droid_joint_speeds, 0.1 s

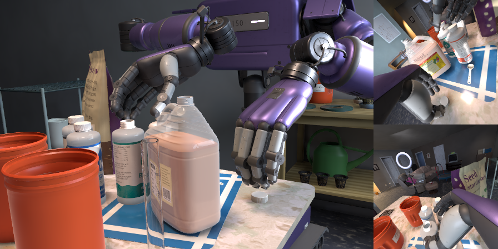R joints 91 -8 -92 76 34 -112 170, 891 98 244, 72 14 -68, 19 -98 0, 97, tips 26 21 218, 37 143 219, 7 144 219, -22 144 213, -48 148 191. L joints 38 50 -30 114 49 -77 22, 757 397 75, 0 0 -100, -95 30 0, 53, tips 27 -42 217, 36 -121 220, 7 -122 219, -22 -122 213, -48 -126 191. Torso joints 415. Camera 1528 768 386, -77 -61 -21, -61 79 -4

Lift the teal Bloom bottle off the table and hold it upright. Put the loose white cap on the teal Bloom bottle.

[-0.06, -0.03, -0.03, -0.08, -0.06, 0.06, 0.00, 0.42, 0.000, 0.000, 0.000, 0.000, 0.000, 0.000, 0.000, 0.000, 0.000, 0.000, 0.000, 0.000, 0.000, 0.000, 0.000, -0.05, -0.01, -0.01, 0.00, -0.04, 0.04, 0.01, 0.68, 0.000, 0.000, 0.000, 0.000, 0.000, 0.000, 0.000, 0.000, 0.000, 0.000, 0.000, 0.000, 0.000, 0.000, 0.000, 0.000]
